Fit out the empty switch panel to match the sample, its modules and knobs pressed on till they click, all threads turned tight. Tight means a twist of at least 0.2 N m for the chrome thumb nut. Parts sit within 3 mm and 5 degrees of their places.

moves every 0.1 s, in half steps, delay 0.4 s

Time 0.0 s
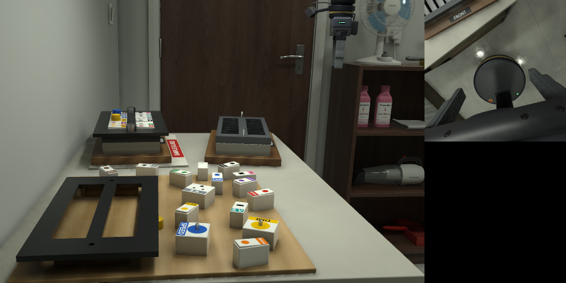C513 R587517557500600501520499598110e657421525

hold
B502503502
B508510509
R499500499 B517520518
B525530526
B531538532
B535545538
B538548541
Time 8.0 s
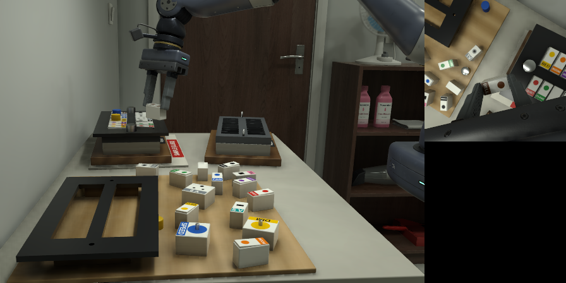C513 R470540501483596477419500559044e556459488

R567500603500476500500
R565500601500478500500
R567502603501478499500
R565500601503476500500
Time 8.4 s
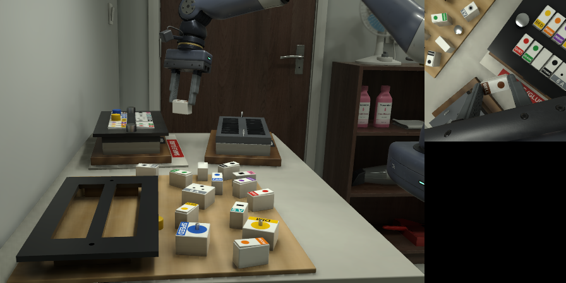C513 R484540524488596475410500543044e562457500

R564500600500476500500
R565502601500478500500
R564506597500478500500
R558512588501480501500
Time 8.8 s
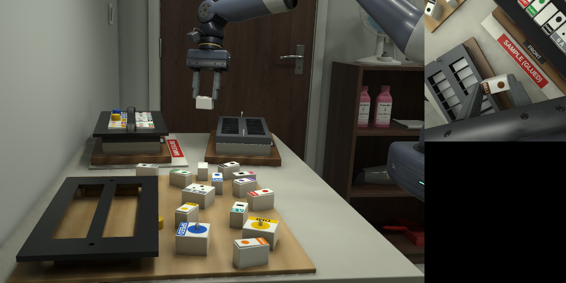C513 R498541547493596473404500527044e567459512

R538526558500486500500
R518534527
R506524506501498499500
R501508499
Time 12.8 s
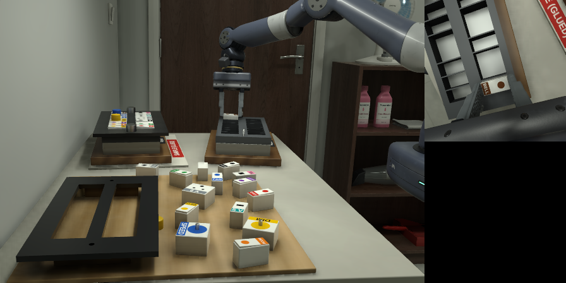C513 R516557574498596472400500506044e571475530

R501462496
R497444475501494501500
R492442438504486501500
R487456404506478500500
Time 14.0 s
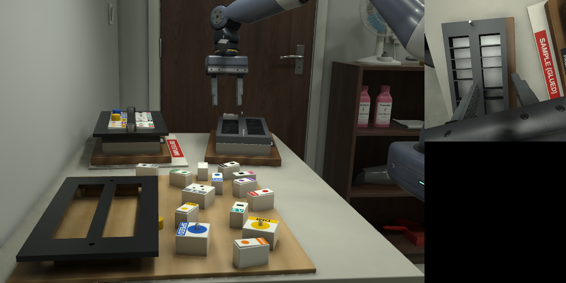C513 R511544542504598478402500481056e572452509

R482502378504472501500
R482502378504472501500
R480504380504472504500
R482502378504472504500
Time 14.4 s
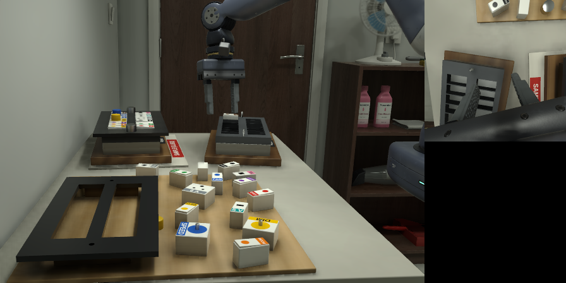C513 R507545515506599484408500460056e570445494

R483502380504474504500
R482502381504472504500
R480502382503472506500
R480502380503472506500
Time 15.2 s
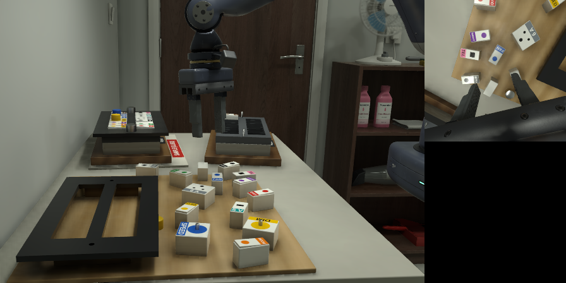C513 R498547462506600495433500426056e567443466

R481518389501476504500
R487532418501482504500
R493542456500490503500
R499536487499496501500
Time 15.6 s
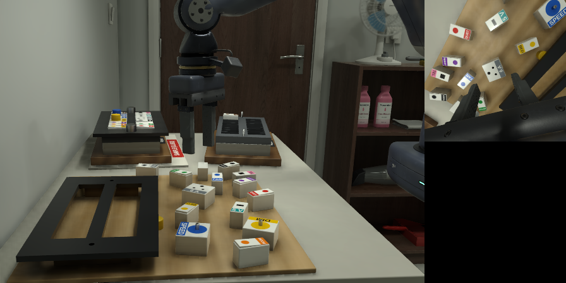C513 R494548435503600499450500413056e565448452

hold
hold
hold
hold
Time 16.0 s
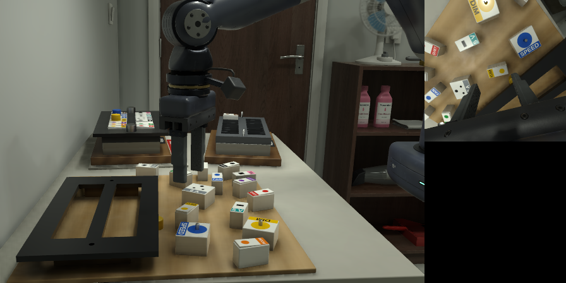C513 R491555416500600501463501407056e561456442

hold
hold
R501500504
R503500506
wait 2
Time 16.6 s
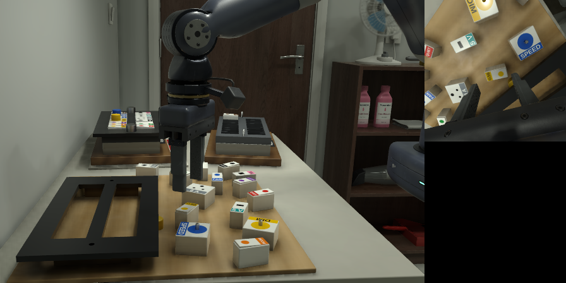C513 R490557416500600500463500407056e560457442

R500512500500502500500
R500528497500504500500
R500540497500504500500
R500540497499504501500
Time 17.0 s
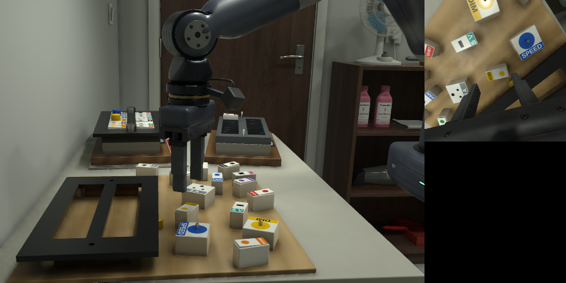C513 R491557417500600500463500407056e560456442

R500534500
R501524501
R503512503
hold
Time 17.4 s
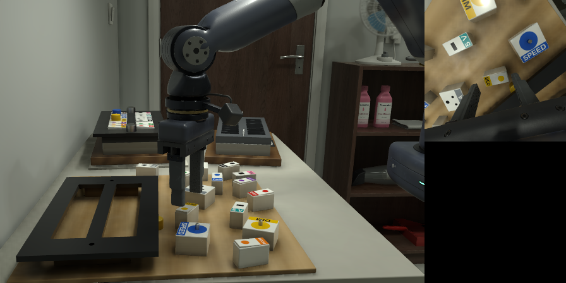C513 R490563416500600500461500408056e558459441

hold
R501498501500500500478
hold
hold
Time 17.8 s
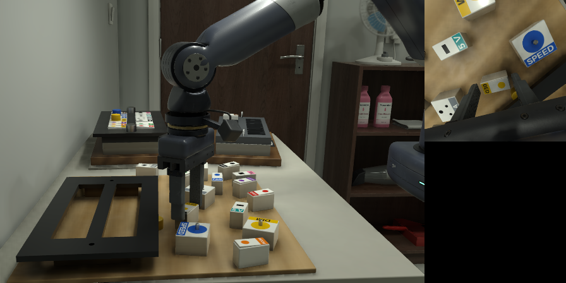C513 R490569416500600500460500408056e557462441

hold
hold
hold
R501494501
R501472501
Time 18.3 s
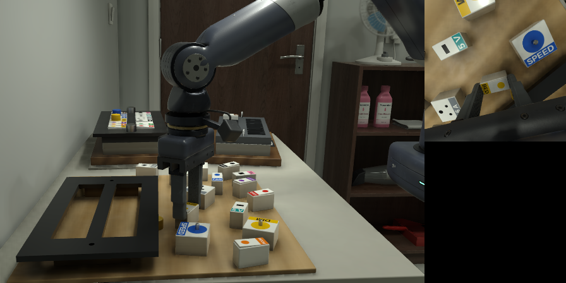C513 R490569416500600500460500408044e556462441

R501442501
R504410507500502500500
R505390520500506500500
R512400552500516500500
R520424587500526500500
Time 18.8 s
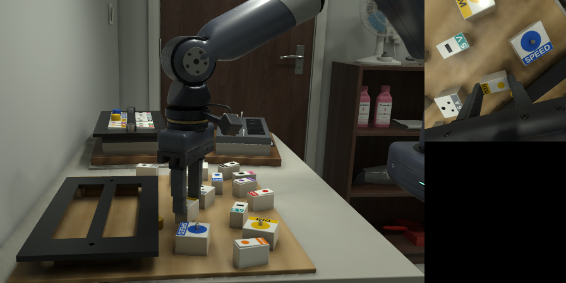C513 R490565416500600500460500408044e557461441

R526460609500534500500
R527486622500540500500
R528500626501540499500
R528500626501540499500
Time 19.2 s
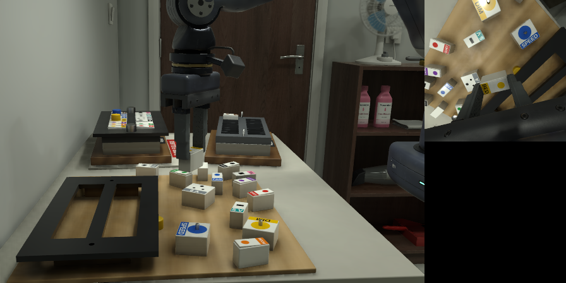C513 R491546421500600500455500411044e564450446

R528500626500542500500
R530502625500540500500
R528502626501540499500
R527502625501540499500
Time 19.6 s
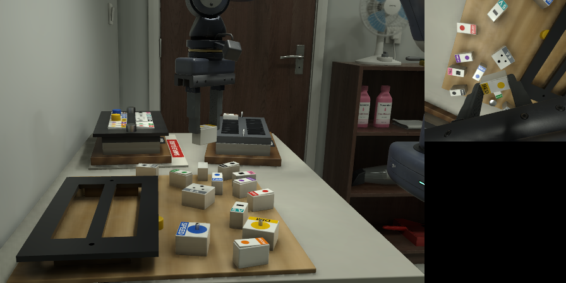C513 R497541446500600500432500427044e570441458

R527500625501540501500
R528500623501540501500
R528500623501540499500
R527502622501540499500
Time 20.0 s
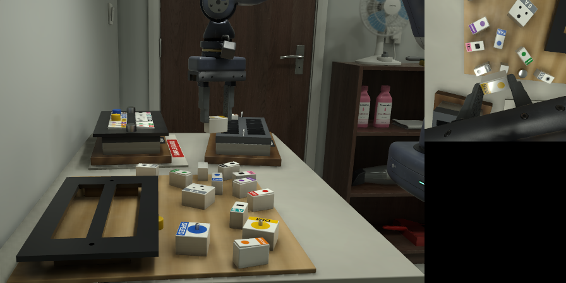C513 R503542477500600499411500454044e574438470

R527508622500540500500
R526514612500536500500
R518528572501524499500
R508538531503510500500
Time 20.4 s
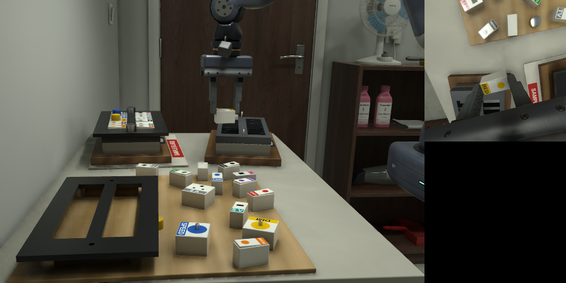C513 R509542504500600500401500483044e577437482

R501526507501502501500
R501508501
hold
R501498499
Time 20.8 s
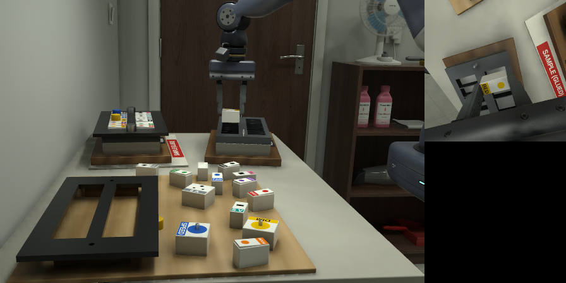C513 R513546523500600499400500505044e577440493

hold
hold
R500498497
hold
R500498497
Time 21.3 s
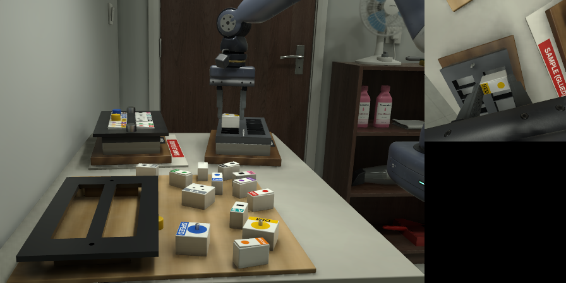C513 R513549525500600500400500506044e575441494

hold
hold
hold
R501504501
R503512503
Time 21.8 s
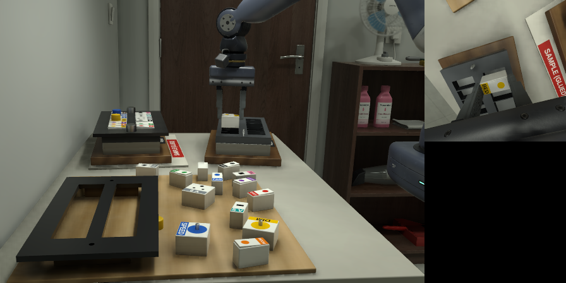C513 R513549524500600500400500506044e575441494

R501518501
R503520500
R501524499
R501526499
R503528500
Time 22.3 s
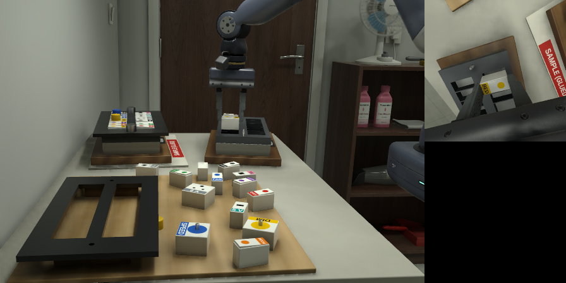C513 R513551524500600500400500506044e575442494

R501532501
R501532501
R501530501
hold
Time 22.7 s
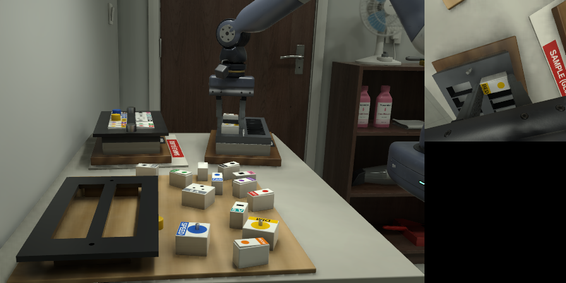C513 R513556524500600500400500506044e573444495

R501528501
R501512501
R501494501
R501490501
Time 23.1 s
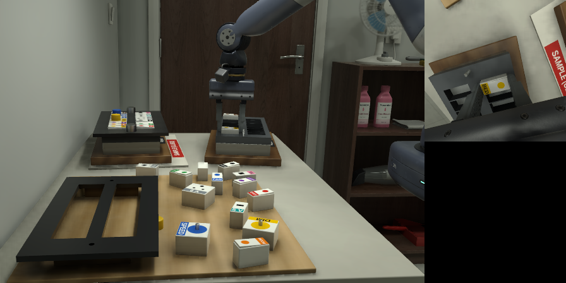C513 R513558524499600500400499506044e571445496

hold
hold
R501490501503500500512
hold
R503494500500500500500
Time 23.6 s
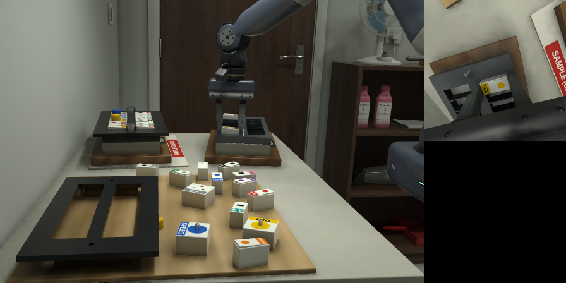C513 R513558524500600499400500506044e572445495

hold
R501488499
R501464496
R502446479500498500500
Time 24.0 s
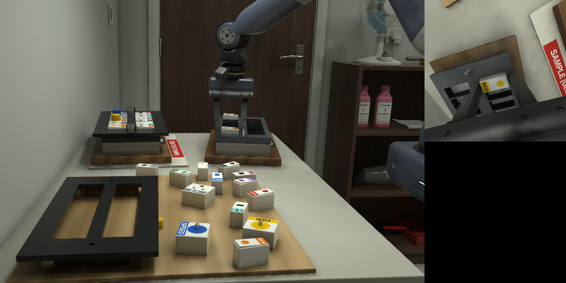C513 R513557525500600500400500506053e572444495

R503438446500496500500
R504452415500494500500
R503478394500490500500
R501498384500490500500
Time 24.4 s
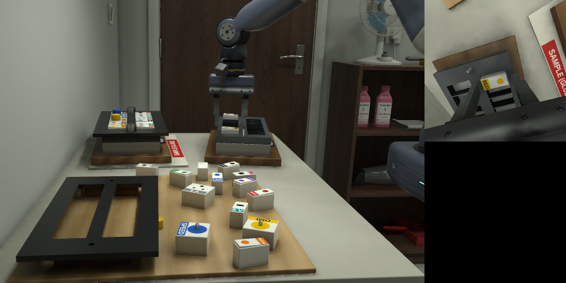C513 R513554524500600500400500506056e574443494

R501504381500490500500
R501504381499490499500
R501504381499490499500
R501504381499490501500
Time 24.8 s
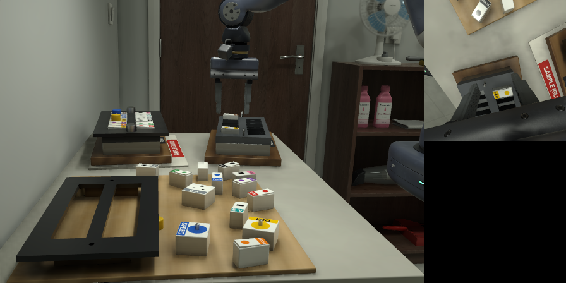C513 R513544508500600500400500501056e579436485

R503504383499490501500
R503504383499490499500
R501504381499490499500
R501504381499490501500
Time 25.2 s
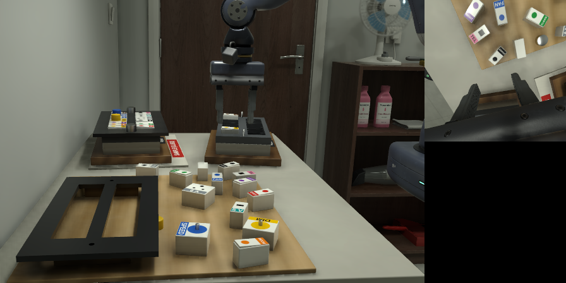C513 R513544485500600501400500494056e580434473

R501502384499490501500
R503502383499490499500
R501504381499490499500
R501504381499490501500
